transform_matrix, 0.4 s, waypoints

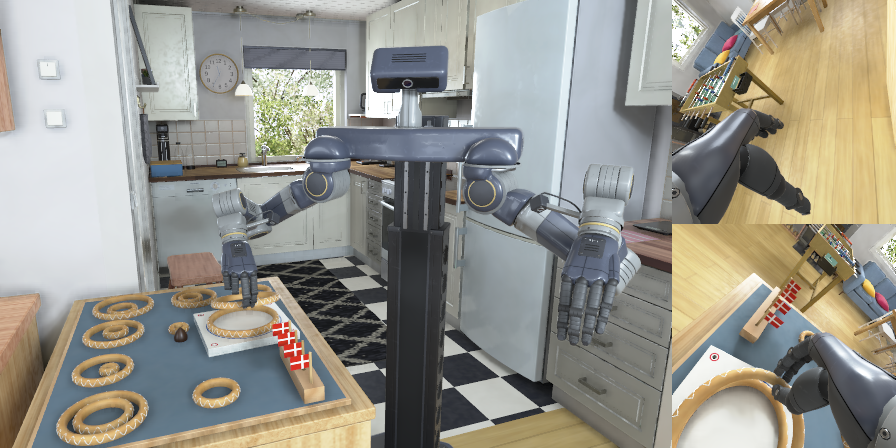R 364 -289 118, -3 -2 -100, 74 67 -4, 8, tips 15 34 124, 23 57 125, 6 57 125, -10 43 56, -22 41 51. L 456 384 216, 0 0 -100, -98 21 0, 96, tips 15 12 123, 21 -106 124, 4 -106 125, -13 -107 122, -28 -104 102. Base. Camera 1283 315 547, -90 -37 -22, -38 92 -1
right matrix: -0.670 0.741 -0.032 0.364 0.742 0.670 -0.022 -0.289 0.005 -0.039 -0.999 0.118; gripper: 0.008; thumb: 0.015 0.034 0.124; index: 0.023 0.057 0.125; middle: 0.006 0.057 0.125; ring: -0.010 0.043 0.056; little: -0.022 0.041 0.051
left matrix: -0.209 -0.978 0.000 0.456 -0.978 0.209 -0.001 0.384 0.001 0.000 -1.000 0.216; gripper: 0.096; thumb: 0.015 0.012 0.123; index: 0.021 -0.106 0.124; middle: 0.004 -0.106 0.125; ring: -0.013 -0.107 0.122; little: -0.028 -0.104 0.102
base: 0.000 0.000 0.000

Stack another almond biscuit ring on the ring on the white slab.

right matrix: -0.670 0.726 -0.157 0.369 0.743 0.659 -0.121 -0.291 0.016 -0.197 -0.980 0.083; gripper: 0.000; thumb: 0.017 0.057 0.115; index: 0.021 0.047 0.121; middle: 0.006 0.049 0.122; ring: -0.010 0.043 0.055; little: -0.021 0.041 0.051
left matrix: -0.205 -0.979 0.002 0.457 -0.979 0.205 -0.001 0.384 0.001 -0.003 -1.000 0.216
